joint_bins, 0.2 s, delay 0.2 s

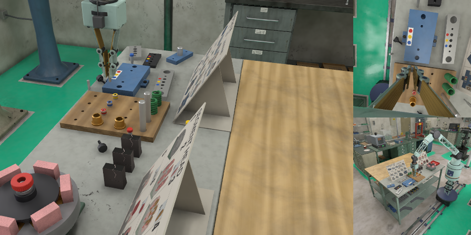R joints 27 49 94 0 39 -27, 773 -376 963, -2 1 -100, 1 -100 -1, 8. Torso joints 225. Base. Camera -253 -853 1515, 81 18 -56, 23 -97 2

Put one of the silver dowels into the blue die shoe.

124 140 100 128 144 132 0 128 128 128 128
